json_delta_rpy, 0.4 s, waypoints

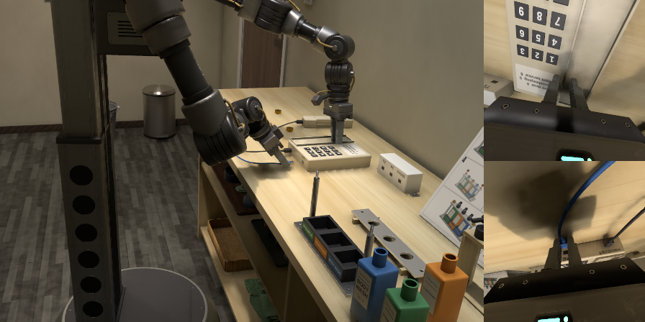R 455 -6 21, 60 12 -79, -20 98 0, 13. L 640 98 57, 6 -13 -99, -20 97 -14, 21. Base. Camera 185 -1371 615, 10 91 -40, 100 -8 5

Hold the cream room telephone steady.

{"right": {"position": {"x": 0.1, "y": -0.4, "z": -0.1}, "grip": 0.00}, "left": {"position": {"x": 0.2, "y": 0.0, "z": -1.3}, "grip": 0.03}, "base": {"forward": -0.1, "left": 0.0, "turn_left": 0.0}}
